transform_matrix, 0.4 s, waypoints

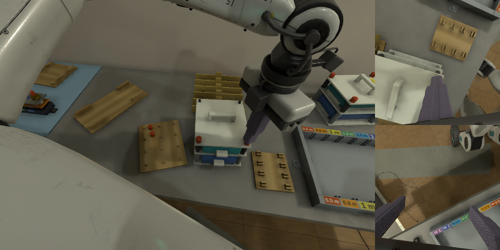R 329 -425 218, 0 0 -100, 30 95 0, 128. L 420 17 142, 0 0 -100, -63 -78 0, 0. Base. Head 29 52. Camera 136 36 495, 54 30 -78, 48 -88 0
right matrix: -0.954 0.301 -0.001 0.329 0.301 0.954 -0.004 -0.425 0.000 -0.004 -1.000 0.218; gripper: 0.128
left matrix: 0.776 -0.631 0.003 0.420 -0.631 -0.776 0.001 0.017 0.001 -0.003 -1.000 0.142; gripper: 0.000
base: 0.000 0.000 0.000
head: 0.499 0.901

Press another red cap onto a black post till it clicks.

right matrix: -0.954 0.301 -0.002 0.329 0.301 0.954 -0.003 -0.425 0.000 -0.004 -1.000 0.218
left matrix: 0.776 -0.631 0.002 0.420 -0.631 -0.776 0.002 0.018 0.000 -0.003 -1.000 0.124
